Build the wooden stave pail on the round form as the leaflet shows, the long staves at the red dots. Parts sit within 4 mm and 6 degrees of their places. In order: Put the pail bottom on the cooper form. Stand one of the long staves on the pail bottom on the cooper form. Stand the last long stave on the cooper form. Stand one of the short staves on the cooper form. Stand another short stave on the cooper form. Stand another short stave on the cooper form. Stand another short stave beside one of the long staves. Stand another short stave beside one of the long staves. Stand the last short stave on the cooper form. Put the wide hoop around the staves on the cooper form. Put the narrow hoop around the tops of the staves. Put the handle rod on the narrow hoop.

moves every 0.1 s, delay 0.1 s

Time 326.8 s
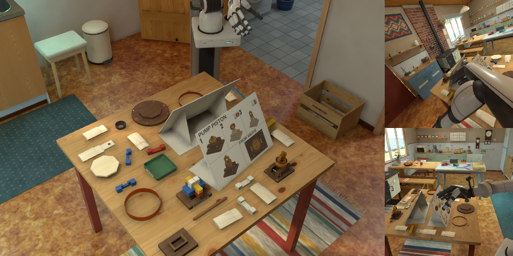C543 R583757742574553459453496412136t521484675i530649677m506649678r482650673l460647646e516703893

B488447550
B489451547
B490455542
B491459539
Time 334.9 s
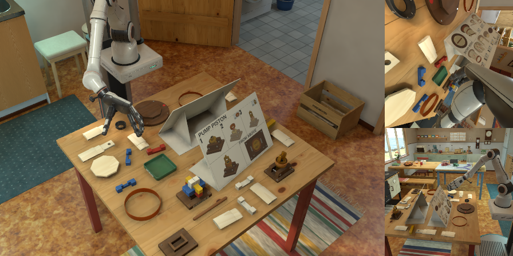C543 R417823596508549413594526524136t521484675i530649677m506649678r482650673l460647646e395710717

R468534468511520486500
R470536472510519488500
R478531479507515491500
R486524487504510494500
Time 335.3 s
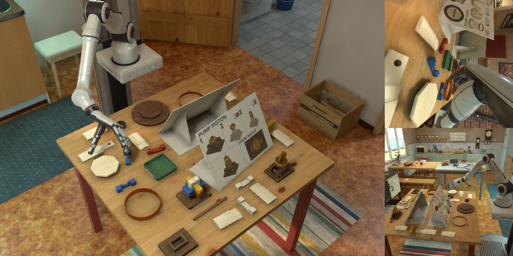C543 R401840582496565424600501495136t521484675i530649677m506649678r482650673l460647646e388724702

R493517494501505497500
R498509499499502499500
R501502501
hold
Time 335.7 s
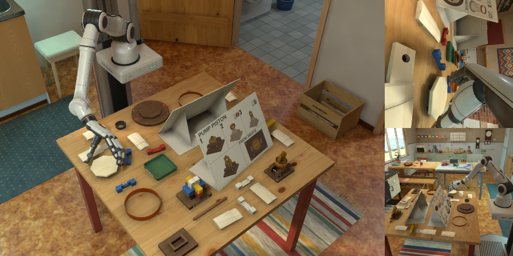C543 R397849578493569428599494485136t521484675i530649677m506649678r482650673l460647646e386731697

R501499501
hold
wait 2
R500498502
R501497502
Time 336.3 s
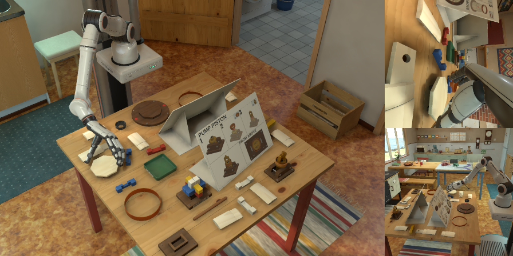C543 R397849578493568427599494485136t521484675i530649677m506649678r482650673l460647646e386731696

hold
hold
hold
R500504503500499500500t500501500r500497500l500498501
R500509504t500506502i500497501m500498500
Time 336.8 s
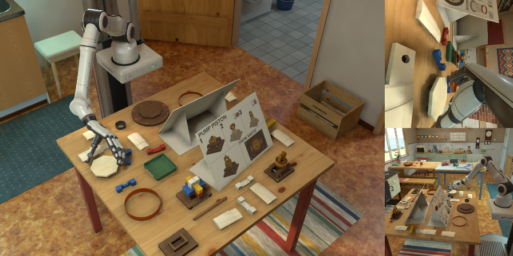C543 R397849578493568427599494485136t521484675i530649677m506649678r482650673l460647646e386730697

R499511503500499501500t500502501i500498501r500498500
R500509501i500497501m500497500r500499500
R500504501500500500500
Rt500501500
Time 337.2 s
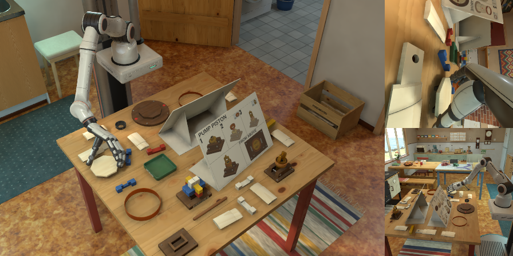C543 R397854578494568427599495487136t521487676i530645678m506647678r482647673l460645647e385733695

Ri500501500
hold
Rt500503501i500499500m500497500r500497500
Rt500509501i500493500m500492500r500492500l500496502
Rt500511500i500488500m500488500r500488500l500493504
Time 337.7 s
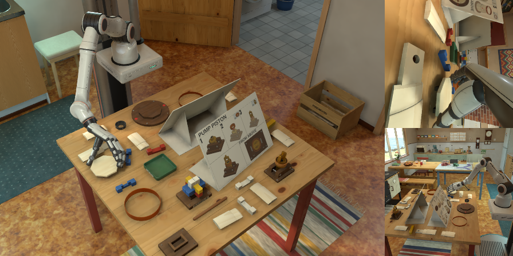C543 R397854579494568427599495487136t521488676i530645678m506645678r482646673l460645647e385733695

Rt500503501i500500501m500501500r500496500l500495503
Rt501507502i500498502m500503501r500501500
R500499500t500513503i499493503m500502501
Rt500514503i499489502
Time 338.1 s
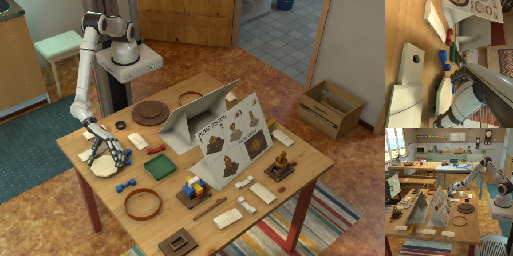C543 R397854579494568427599495487127t521494678i530643679m506641678r482638673l460639650e385733695

Rt501515503i500492502
hold
Rt502512502i500490502
hold
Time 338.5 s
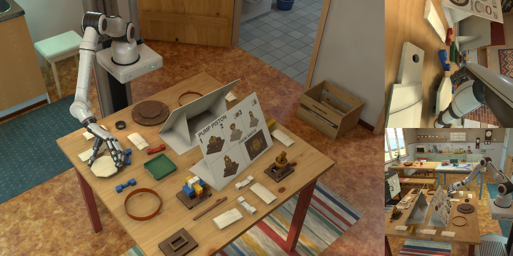C543 R397854578494568427599495486123t520497678i529643679m506639679r482639673l460639650e385733695

R501500501t502508502i500492502
Rt500502501i500498501
Rt500499500i500501500m500501500
Rt500499500i500502500m500502500r500502500l500501499
Rt500499500m500503500r500503500l500502499
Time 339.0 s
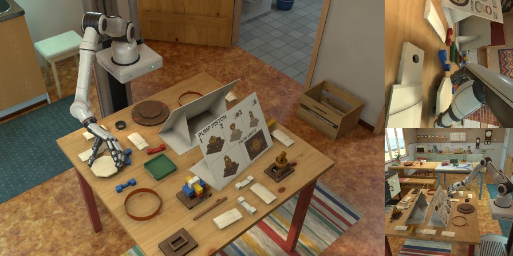C543 R397854578494568427599495487126t520495678i529644678m506640679r482639673l460639650e385733695

Rt500499500m500503500r500503500l500503498
Rt500499500m500503500r500503500l499505498
hold
Rm500501500r500501500
hold
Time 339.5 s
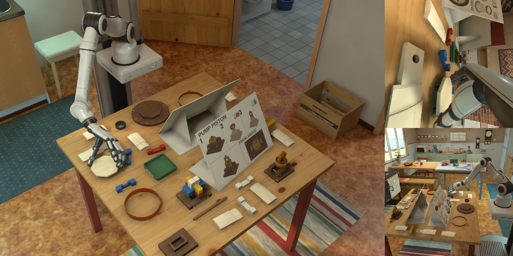C543 R397854578494568427599495487130t520493678i529644678m506644679r482643673l460640650e385733695

hold
hold
hold
Ri501501500
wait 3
Ri499500500
Rt501498500i499501500m500503500r500503500l500504498
Rt501495498i500502499m500505499r500506500l500507496
Rt501494498r500506500
Ri501504499
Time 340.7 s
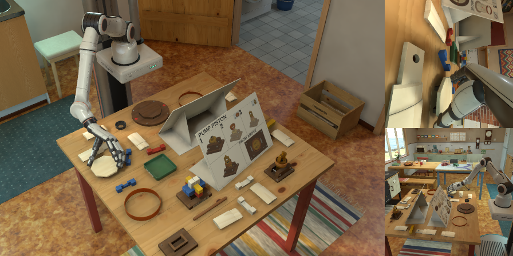C543 R397854578494568427599495487134t520490677i529645678m506646679r482647673l460643648e385733695

hold
Ri500506498
Rt500499500i500503499
Rt501498500
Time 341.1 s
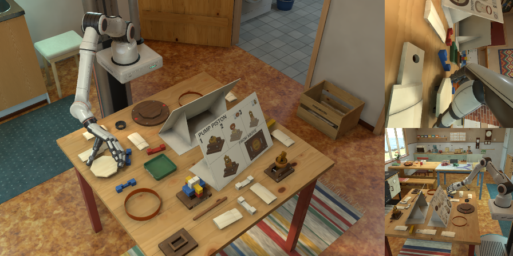C543 R397854578494568427599495487136t521487675i530647678m506649678r482650673l461644647e385733695

hold
hold
hold
hold
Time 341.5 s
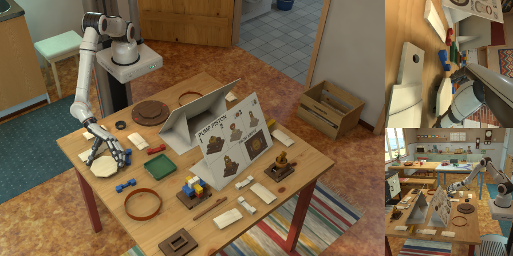C543 R397854578494568427599495487136t522485675i530648677m506649678r482650673l461644647e385733695

R500495501
R500491501
R500486501m500501500
R500483501
R500484501
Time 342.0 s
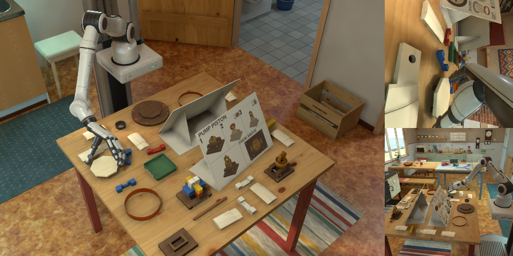C543 R397851578494568427599495487136t522485675i530648677m506649678r482650673l461644647e385731696

R501490502
hold
hold
R500499501
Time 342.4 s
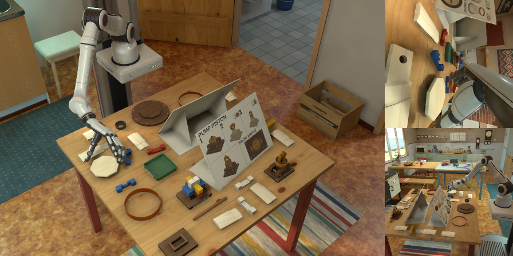C543 R397846578494568427599495487136t522484675i530648677m506649678r482650673l461644647e386729698

hold
R500499501t500502501i500497501m500497500r500497500l499500500
R500503501t500503501i500498501m500499500r500496500
R499507501500499499500t500509502i500495501m500497500
R499511501t499502501i499500500m500499500l500502499
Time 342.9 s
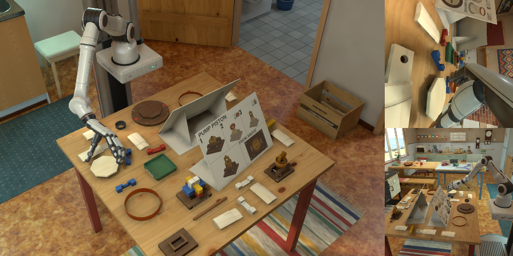C543 R397848578494568427599495487136t522487676i530646678m506648678r482647673l461642648e386729698

R499512501499499500500t499499500i500501500m500498500
R500511501
R500508501
hold
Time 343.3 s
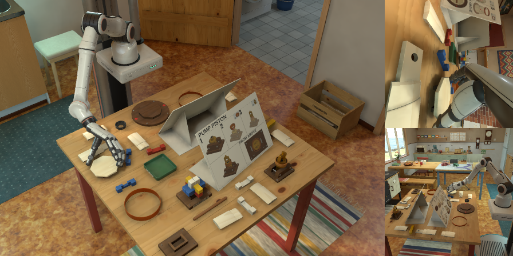C543 R397853578495568427599494488136t521488676i530646678m506646678r482646673l460644647e385733695

hold
hold
R500499501t500506500i500495500m500495500r500495500l500496502
Rt500511500i500489500m500489500r500489500l500492504
Rt500511501i500489500m500489500r500489500l500492504
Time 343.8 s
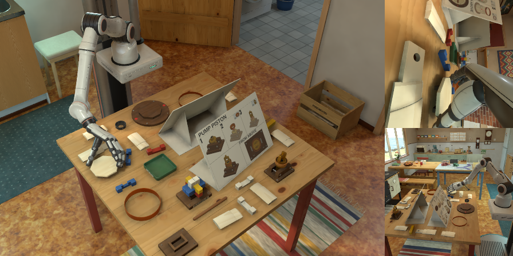C543 R397854578495568427599494488135t521488676i530644678m506645678r482645673l461643648e385734695

Rt501503502i500501501m500502500r500499500l500499501
Rt502508503i500497503m500505501r500503500
Rt501513502i499492503m500502500
Ri499490502
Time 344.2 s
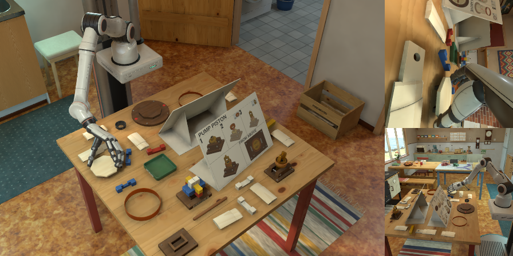C543 R397854578495568427599494488126t521494678i530642679m506640678r482638673l461637651e385734695

Rt501513502i499490502
Rt501512502i500487502m500498500r500498500l500501500
Rt501513501m500498500
R501498501
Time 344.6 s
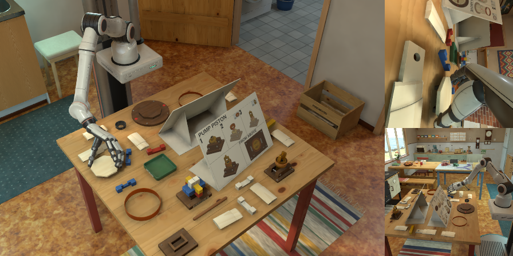C543 R397854578495568427599494488122t521497678i530641679m506638678r482638673l461638651e385734695

R500494502m500499500r500499500
R500489504500499500500t501514501i499487501m500498500r500498500l500499501
R501482511500497500500
R503475520500493499500t501515502i499486502m500498500r500498500l500498501
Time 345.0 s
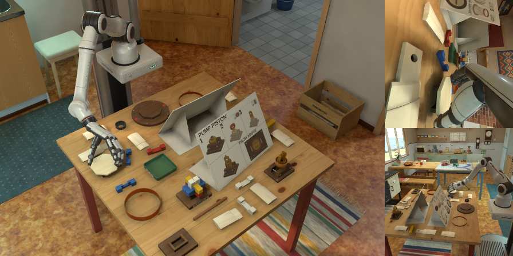C543 R397851579496568427599494489120t521497677i530640678m506636678r482636673l461638651e385732696

R507470533499488499500t500516501i499485502m500497500r500498500l500499501
R512471545500483500500
R518477555501478501500
R521483560501474502500
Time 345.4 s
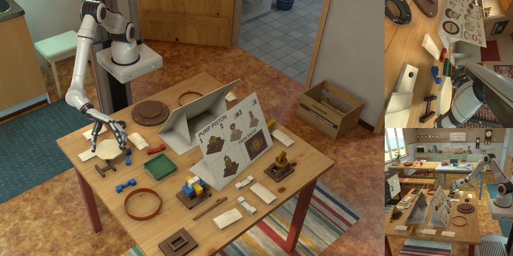C543 R402839596511567427599495510118t521497677i530640678m506633678r482634673l461635652e384722704

R524489562501472503500
R526493562502471503500
R526495562502470502500
R526496562502469500500
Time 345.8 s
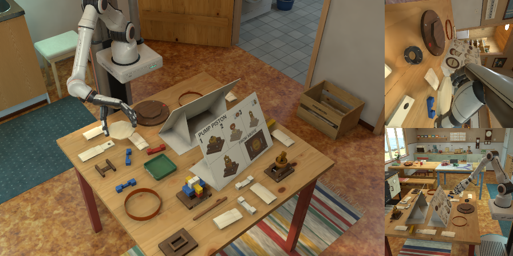C543 R414835623536568436587500549118t521497677i530640678m506632678r482634673l461635652e386714712

R527497562502469498500
R528499561503469497500
R529503559503470497500
R531507558503471497500
